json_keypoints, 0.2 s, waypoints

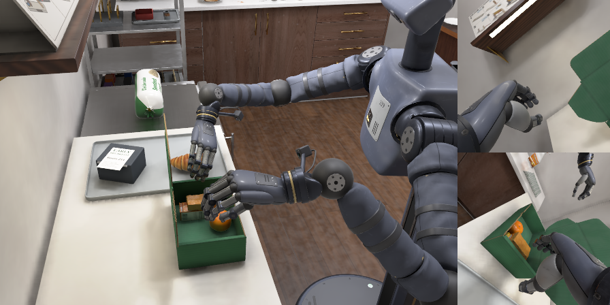R 611 33 116, 38 24 -90, -29 95 13, 83, tips 15 -2 124, 21 96 126, 4 96 125, -13 97 122, -27 95 107. L 534 427 298, 64 4 -77, -76 -6 -64, 22, tips 15 -28 125, 21 -65 125, 4 -65 125, -12 -66 122, -28 -68 109. Base. Camera 498 1046 833, 2 -84 -54, -100 -3 1
{"right": {"points": [566.0, 4.7, 223.5, 625.9, -15.5, 109.2, 596.4, 82.1, 122.8], "thumb": [15.4, -2.0, 124.3], "index": [21.2, 95.9, 125.6], "middle": [3.9, 95.6, 125.4], "ring": [-12.8, 96.9, 121.5], "little": [-27.4, 95.2, 106.9]}, "left": {"points": [457.0, 421.7, 390.0, 518.0, 425.7, 284.6, 549.9, 428.1, 311.5], "thumb": [14.8, -28.4, 124.5], "index": [21.0, -64.9, 125.4], "middle": [4.1, -65.4, 124.9], "ring": [-12.5, -65.7, 121.7], "little": [-27.6, -68.4, 109.4]}, "base": [0.0, 0.0, 0.000]}

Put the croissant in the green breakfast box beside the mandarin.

{"right": {"points": [571.4, -47.8, 211.9, 639.6, -65.0, 101.8, 606.5, 32.1, 114.6], "thumb": [15.5, -2.3, 124.3], "index": [21.2, 96.2, 125.5], "middle": [4.0, 95.9, 125.4], "ring": [-12.7, 96.8, 121.4], "little": [-27.9, 97.3, 106.0]}, "left": {"points": [456.9, 421.7, 390.0, 518.0, 425.8, 284.7, 549.7, 428.1, 311.4], "thumb": [14.8, -28.6, 123.9], "index": [20.9, -65.1, 125.4], "middle": [4.1, -65.6, 125.0], "little": [-27.5, -68.3, 109.4]}}
